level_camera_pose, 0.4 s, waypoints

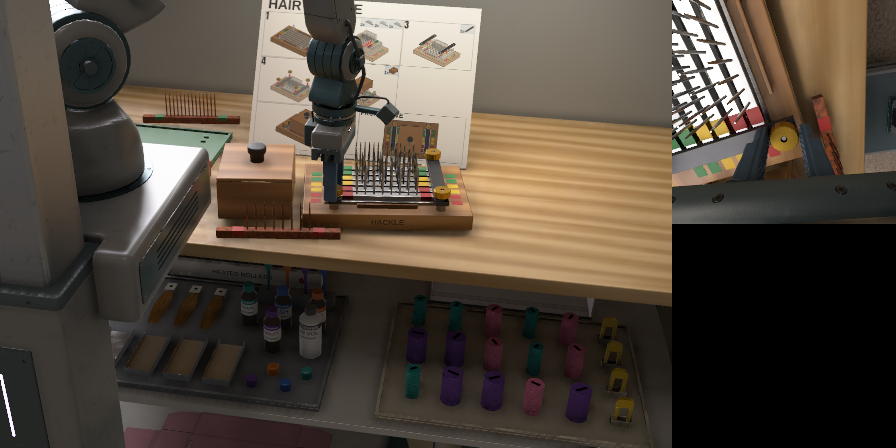R 8 651 1263, 0 100 0, -23 0 -97, 31. Base. Camera 716, 1 49 87, 100 -2 0
R502663566500600500477500403031 B500500500

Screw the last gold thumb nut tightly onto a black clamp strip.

R502663566500600500465500406000
